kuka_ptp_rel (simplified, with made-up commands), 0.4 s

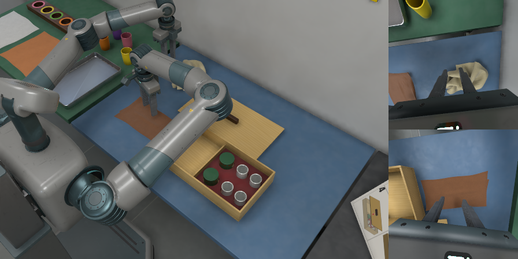R joints 109 12 -96 105 -73 84 -74, 507 37 89, 0 0 -100, 26 97 0, 56. L joints 99 19 -88 54 94 -99 -54, 775 183 97, 0 0 -100, 100 1 0, 36. Torso joints 524. Base. Camera -131 -754 1153, 48 42 -77, 65 -76 -1

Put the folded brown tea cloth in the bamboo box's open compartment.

R: PTP_REL {A1 -0.63, A2 -1.43, A3 0.98, A4 -0.58, A5 -0.13, A6 0.88, A7 -7.24}
R: GRIP(59.9)
